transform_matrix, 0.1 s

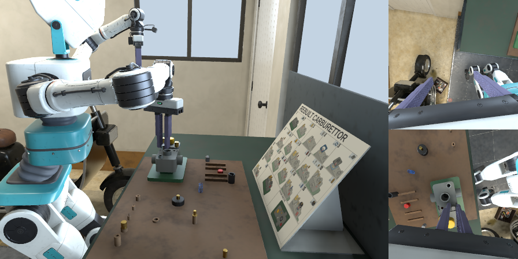R 398 -131 111, 0 0 -100, -82 58 0, 18. L 337 413 318, 0 0 -100, 0 -100 0, 128. Base. Camera 293 -1062 455, 21 93 -29, 98 -22 2
right matrix: -0.575 -0.818 -0.002 0.398 -0.818 0.575 0.002 -0.131 0.000 0.003 -1.000 0.111; gripper: 0.018
left matrix: 1.000 0.000 0.000 0.337 0.000 -1.000 0.000 0.413 0.000 0.000 -1.000 0.318; gripper: 0.128
base: 0.000 0.000 0.000

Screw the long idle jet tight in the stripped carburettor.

right matrix: -0.546 -0.838 0.003 0.398 -0.838 0.546 -0.003 -0.131 0.001 -0.004 -1.000 0.111
left matrix: 1.000 0.000 0.000 0.337 0.000 -1.000 -0.001 0.413 0.000 0.001 -1.000 0.318
